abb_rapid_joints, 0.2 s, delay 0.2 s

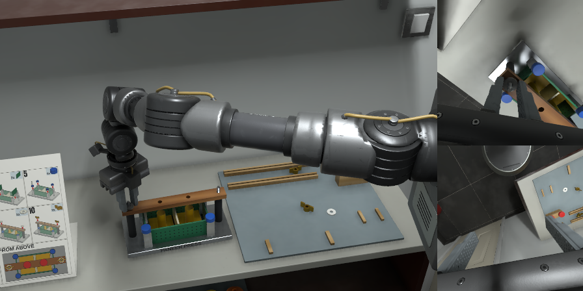R joints 155 6 -125 119 -34 45 -154, 381 -62 450, 0 0 -100, 0 100 0, 110. L joints 97 80 -125 58 -67 15 -65, 338 770 125, 0 0 -100, 70 -71 0, 23. Torso joints 847. Base. Camera -712 527 1066, 81 2 -59, 1 -100 -1
T_ROB_R: MoveAbsJ [154.9,5.5,-125.3,119.0,-33.9,44.8,-154.1], vmax, fine, tool0;
T_ROB_R: g_MoveTo 110.0;
T_ROB_L: MoveAbsJ [97.5,80.2,-124.5,57.8,-67.0,15.2,-65.2], vmax, fine, tool0;
T_ROB_L: g_MoveTo 22.7;
Set_torso [847.3];
Set_base [0.0,0.0,0.0];

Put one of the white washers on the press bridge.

T_ROB_R: MoveAbsJ [154.9,5.5,-125.3,118.8,-33.9,44.9,-154.2], vmax, fine, tool0;
T_ROB_L: MoveAbsJ [97.4,80.2,-124.5,57.7,-66.9,15.3,-65.3], vmax, fine, tool0;
T_ROB_L: g_MoveTo 37.7;
